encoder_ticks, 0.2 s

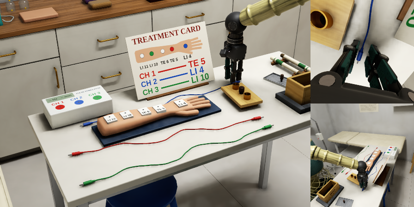R joints 136 28 14 84 -36 -59 126, 835 -398 41, -1 0 -100, 91 -41 -1, 24. Torso joints 445. Camera 24 1071 885, 56 -66 -51, -78 -63 -3
3595,2370,2210,3009,1636,1381,3476,24,445

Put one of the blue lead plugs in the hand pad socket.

3585,2370,2208,3018,1632,1402,3486,24,446
